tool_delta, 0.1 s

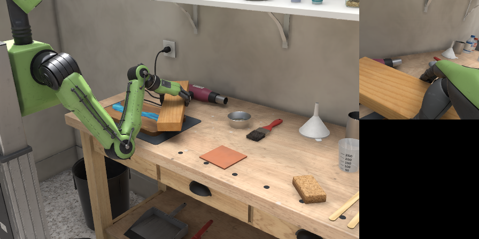R -45 643 1617, 14 89 44, 99 -14 -4, 85, tips 15 -5 124, 21 97 127, 4 93 126, -13 94 121. Camera 739, -2 41 91, 100 4 0

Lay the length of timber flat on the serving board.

R518467504505502485485t502535500i499481503m501482498r500499500
